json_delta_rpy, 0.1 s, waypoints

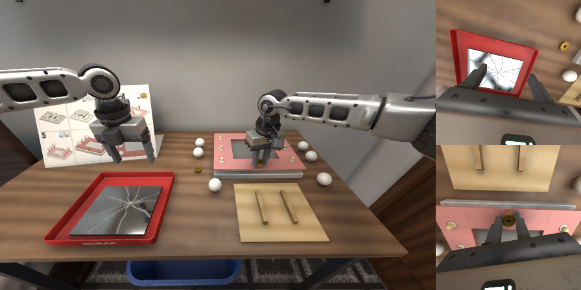R 517 -98 836, 0 0 -100, -36 93 0, 26. L 420 280 902, 0 0 -100, 11 -99 0, 87. Base. Head 6 36. Camera 127 9 1177, 81 8 -58, 10 -100 0

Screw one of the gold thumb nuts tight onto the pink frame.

{"right": {"position": {"x": -0.2, "y": -0.4, "z": 0.3}, "rotation": {"roll": 0.0, "pitch": 0.0, "yaw": -27.0}, "grip": 0.15}, "left": {"position": {"x": 0.0, "y": -1.1, "z": 0.7}, "rotation": {"roll": 0.0, "pitch": -0.3, "yaw": 0.0}}, "head": {"pan": -0.1, "tilt": -0.6}}
